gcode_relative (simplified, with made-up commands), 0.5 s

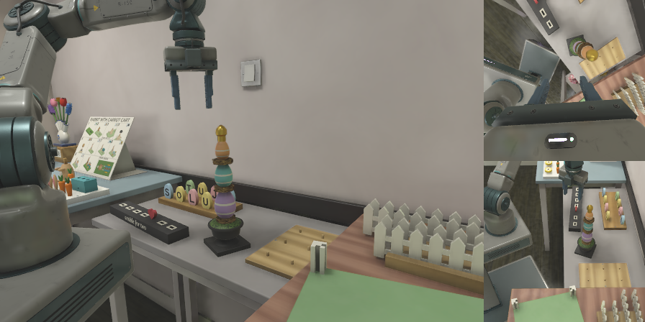R 356 -199 378, 0 0 -100, 51 -86 0, 61. Base. Camera -323 -451 381, 96 20 -19, 20 -98 -4

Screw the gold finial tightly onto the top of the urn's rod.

M2
